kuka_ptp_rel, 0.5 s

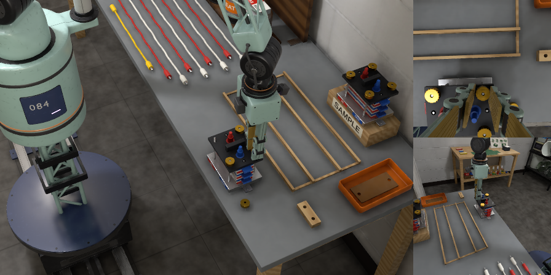R joints -42 47 111 0 21 -37, 568 487 127, 1 1 -100, 98 -19 1, 29. Torso joints 233. Base. Camera 1487 -120 1428, -59 29 -75, 45 89 -1

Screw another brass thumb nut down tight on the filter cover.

PTP_REL {A1 -0.06, A2 0.08, A3 -0.23, A4 -0.08, A5 0.19, A6 0.14}
